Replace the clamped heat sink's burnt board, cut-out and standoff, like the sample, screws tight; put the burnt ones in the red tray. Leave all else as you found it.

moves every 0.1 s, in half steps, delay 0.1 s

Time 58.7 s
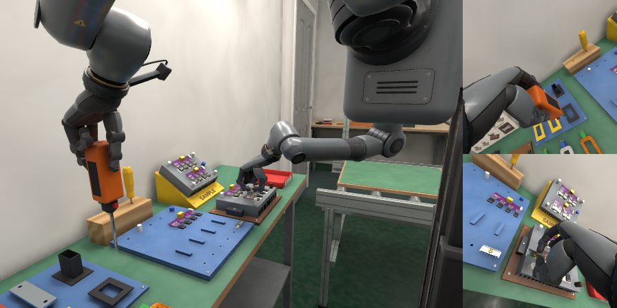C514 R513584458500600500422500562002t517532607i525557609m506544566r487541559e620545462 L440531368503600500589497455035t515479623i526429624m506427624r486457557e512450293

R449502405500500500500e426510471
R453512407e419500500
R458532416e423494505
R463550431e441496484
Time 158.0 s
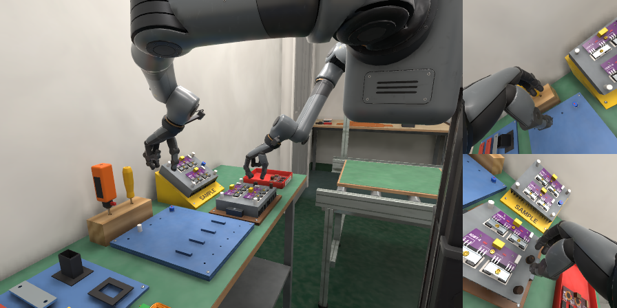C514 R521583502500600500412500547030t517524624i526570624m506570625r487540567e604474518 L446560456500600500590500457056t517489624i527417625m506417624r487460567e475476362

L506596540
L495596530
L489584517
L486568508
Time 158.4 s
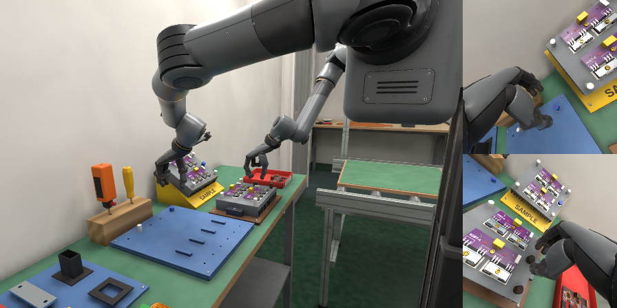C514 R521583502500600500412500547030t517524624i526570624m506570625r487540567e604474518 L448580465501600500589499455056t517489624i527417625m506417624r487460567e480489376

L488548502
L493528499
L497512499
hold
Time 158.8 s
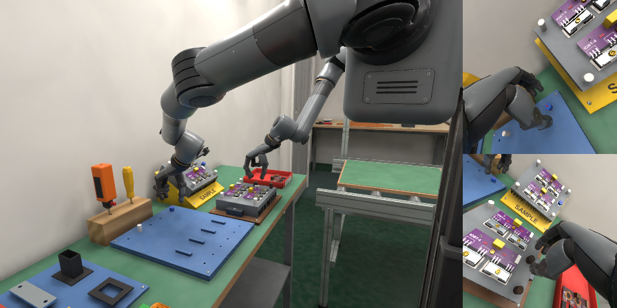C514 R521583502500600500412500547030t517524624i526570624m506570625r487540567e604474518 L446591467501600500589499455056t517489624i527417625m506417624r487460567e484496381

hold
hold
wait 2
L498500501
hold
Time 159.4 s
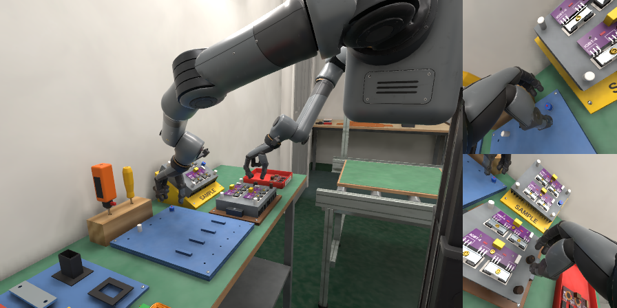C514 R521583502500600500412500547030t517524624i526570624m506570625r487540567e604474518 L446591466500600500589500455056t517489624i527417625m506417624r487460567e484496381

hold
hold
R499512498 L499506498t500494500i500505500m500505500
R497524495 L497514499t500489500i499510500m500511500
R497532495 L497524499t500493500i499508500m500508500
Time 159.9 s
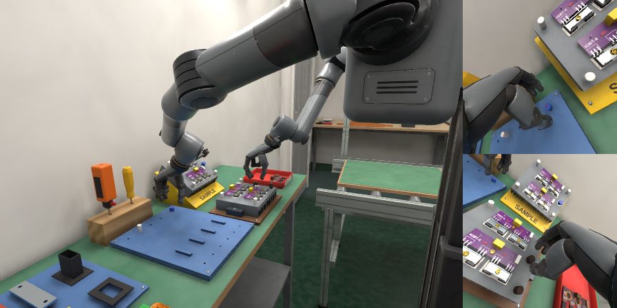C514 R521584502500600500412500547030t517524624i526570624m506570625r487540567e604475518 L445592467500600500589500455053t517488624i527418625m506418624r487460567e485497381

R497528499 L498530501t500496500i500502500m500502500
R500518500 L500528500t500501500i500503499m500501500
L502518499t500497500i500504499m500504500
L502510499t500499500i500501500m500501500
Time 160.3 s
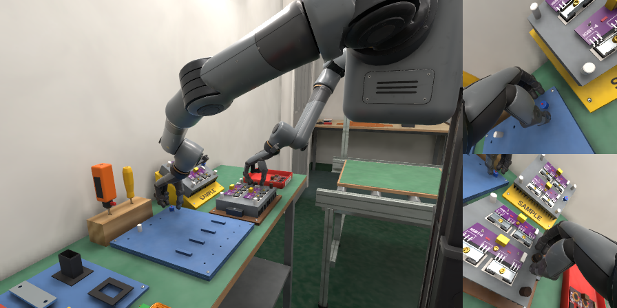C514 R521589502500600500412500547030t517524624i526570624m506570625r487540567e602480518 L445598467501600500589500455039t517481624i526426625m506426624r487460567e487500384

Lt501493499i500503500m500502499r500500499
Lt500498500i500501500m500501500r500500501
Lt500497500m500502500r500499500
Rt500504500i500498501m500496500 Lt499500500i500501500m500501500r500500501
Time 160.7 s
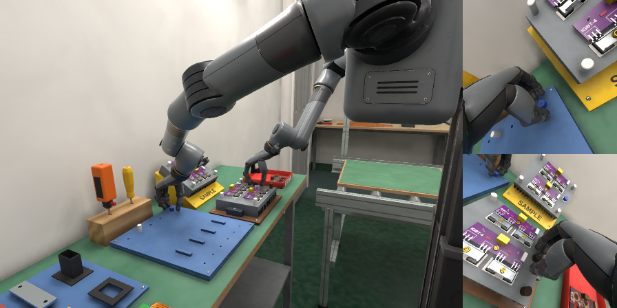C514 R521589502500600500412500547030t517524624i526570624m506570625r487540567e602480518 L445599467500600500589500455031t517477623i526429624m506429624r487460566e488501384

Rt500506500i500496501m500494500 Lt500496500i500504500m500504500
Ri500495500m500494500
Rt500505500i499493500m500494500 Lt500496500i500504500m500504500
Rt500504500i499493500m500494500 Lt500497500i500504500m500504500
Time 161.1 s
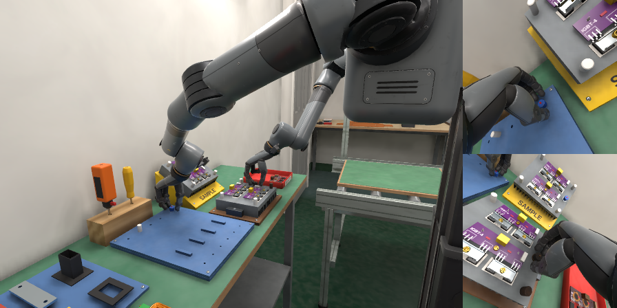C514 R521589502500600500412500547021t517529624i525567625m506565625r487540567e602480518 L445599467500600500589500455025t517474623i525432624m506432624r487460567e488501384

Rt500505500i499494500m500494500 Lt500497500i500504500m500504500
Rt500505500i499493500m500494500 Lt500497500i500504500m500504500
Rt500500499i500498499 Lt500496500i500504500m500504500
Rt501516494i499490496m500492495r500500498 Lt500496500i500504500m500504500
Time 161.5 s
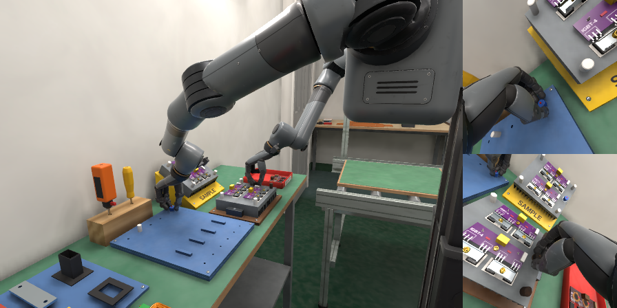C514 R521589502500600500412500547011t517532624i525560626m506558626r487540567e602480518 L445599467500600500589500455017t517470623i525437624m506437624r487460567e488501384

Rt504531486i499483492m500486491r500500497 Lt500496500i500504500m500504500
Rt506541478i498477490m500480488r500500497 Lt500501500i500499500m500504500
Rt505534483i498481492m500483490r500500497 Lt500499500i500501500m500499500
Rt504527488i499484494m500485492r500500497 Lt501493498i500504499m500501499r500500498
